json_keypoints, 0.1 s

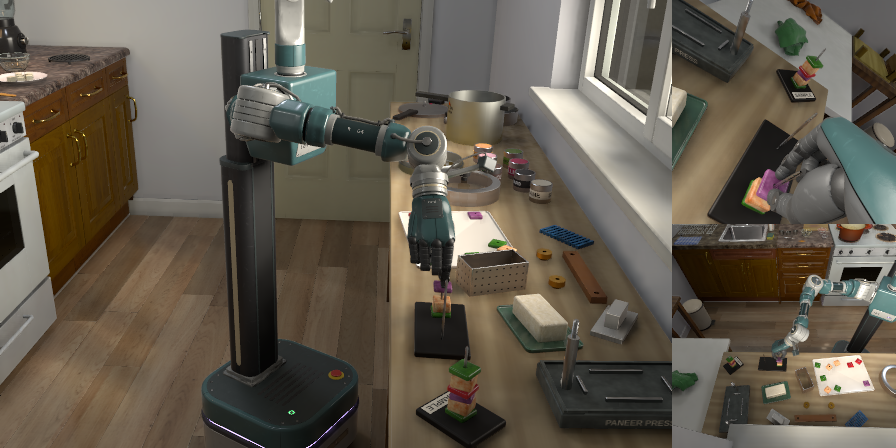R 680 -399 945, 10 5 -99, 49 -87 1, 3, tips 14 34 124, 16 60 125, 6 44 74, -10 40 66, -21 39 60. Base. Camera 1142 -1424 1500, -51 77 -38, 83 56 1
{"arm": {"points": [668.4, -404.6, 1064.1, 674.4, -389.1, 944.7, 685.5, -408.9, 944.9], "thumb": [14.5, 34.1, 124.3], "index": [15.7, 59.9, 125.4], "middle": [6.2, 43.7, 74.2], "ring": [-9.9, 40.0, 65.9], "little": [-21.4, 39.3, 59.8]}, "base": [0.0, 0.0, 0.000]}

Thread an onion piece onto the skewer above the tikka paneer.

{"arm": {"points": [668.4, -405.3, 1045.1, 673.5, -389.3, 925.7, 684.9, -409.5, 925.7], "thumb": [15.1, 33.6, 124.5], "index": [15.8, 60.2, 126.0], "middle": [6.1, 43.6, 74.0], "ring": [-9.9, 39.4, 66.1], "little": [-21.0, 39.6, 59.4]}}
